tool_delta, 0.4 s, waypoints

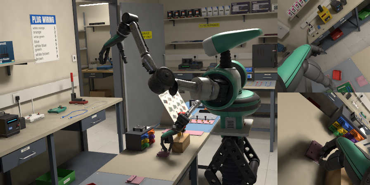R 137 726 2019, -1 100 1, -87 -1 49, 9, tips 15 35 124, 24 59 125, 6 59 125, -10 40 66, -21 39 60. L -126 138 1666, 0 100 0, 92 0 -40, 96, tips 15 12 123, 21 -106 124, 4 -106 125, -13 -107 122, -28 -104 102. Base. Camera 763, -1 18 98, 100 6 0

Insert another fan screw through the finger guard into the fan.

R500500497500500500491t500506500i500492500m500492500r500500500l501500499 L500500500 B500500500
